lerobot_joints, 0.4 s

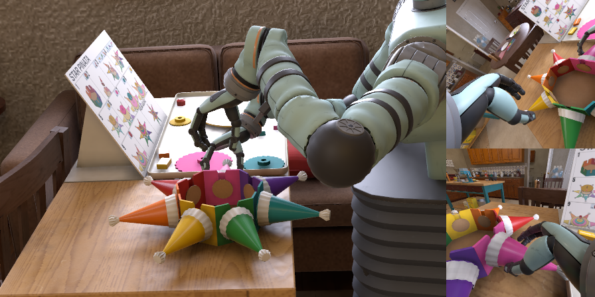R joints 32 20 -34 109 55 -69 74, 460 41 52, -14 69 -71, 98 20 0, 48, tips 12 9 105, 18 71 105, 4 69 105. L joints 32 85 -4 141 103 -102 90, 395 279 223, 0 0 -100, -100 5 0, 36, tips 13 -15 105, 18 -64 105, 3 -64 105. Torso joints 235. Base. Camera 39 1453 716, 26 -89 -38, -96 -26 -7
{"right_j1.pos": 31.9, "right_j2.pos": 20.3, "right_j3.pos": -33.7, "right_j4.pos": 109.0, "right_j5.pos": 54.7, "right_j6.pos": -68.5, "right_j7.pos": 74.4, "right_grip.pos": 59, "right_thumb_x.pos": 12.2, "right_thumb_y.pos": 9.1, "right_thumb_z.pos": 104.6, "right_index_x.pos": 18.0, "right_index_y.pos": 70.6, "right_index_z.pos": 105.2, "right_middle_x.pos": 4.1, "right_middle_y.pos": 68.6, "right_middle_z.pos": 105.1, "left_j1.pos": 32.4, "left_j2.pos": 85.1, "left_j3.pos": -4.3, "left_j4.pos": 141.0, "left_j5.pos": 102.8, "left_j6.pos": -102.1, "left_j7.pos": 89.6, "left_grip.pos": 45, "left_thumb_x.pos": 12.8, "left_thumb_y.pos": -14.8, "left_thumb_z.pos": 104.6, "left_index_x.pos": 18.1, "left_index_y.pos": -63.9, "left_index_z.pos": 105.0, "left_middle_x.pos": 3.3, "left_middle_y.pos": -63.8, "left_middle_z.pos": 105.2, "t1.pos": 235.1, "forward.pos": 0.0, "left.pos": 0.0, "turn_left.pos": 0.0}

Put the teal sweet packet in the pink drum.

{"right_j1.pos": 37.4, "right_j2.pos": 26.2, "right_j3.pos": -29.2, "right_j4.pos": 115.9, "right_j5.pos": 64.8, "right_j6.pos": -77.9, "right_j7.pos": 82.3, "right_grip.pos": 72, "right_thumb_x.pos": 12.2, "right_thumb_y.pos": 2.9, "right_thumb_z.pos": 104.6, "right_index_x.pos": 18.0, "right_index_y.pos": 74.4, "right_index_z.pos": 105.2, "right_middle_x.pos": 4.1, "right_middle_y.pos": 74.2, "right_middle_z.pos": 105.1, "left_j1.pos": 32.3, "left_j2.pos": 85.1, "left_j3.pos": -4.2, "left_j4.pos": 141.0, "left_j5.pos": 102.8, "left_j6.pos": -102.0, "left_j7.pos": 89.5, "left_grip.pos": 45, "left_thumb_x.pos": 12.6, "left_thumb_y.pos": -14.2, "left_thumb_z.pos": 104.6, "left_index_x.pos": 18.1, "left_index_y.pos": -63.9, "left_index_z.pos": 105.0, "left_middle_x.pos": 3.6, "left_middle_y.pos": -63.3, "left_middle_z.pos": 105.1, "t1.pos": 235.1, "forward.pos": 0.0, "left.pos": 0.0, "turn_left.pos": 0.0}
